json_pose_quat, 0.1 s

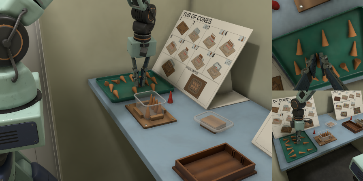R 466 334 27, -1 14 -99, -100 -2 0, 12. Camera 128 -667 476, 28 86 -42, 95 -31 0
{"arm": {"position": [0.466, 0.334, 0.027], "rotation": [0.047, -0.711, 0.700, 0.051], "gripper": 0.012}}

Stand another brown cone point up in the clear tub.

{"arm": {"position": [0.466, 0.334, 0.031], "rotation": [0.047, -0.711, 0.700, 0.050], "gripper": 0.009}}
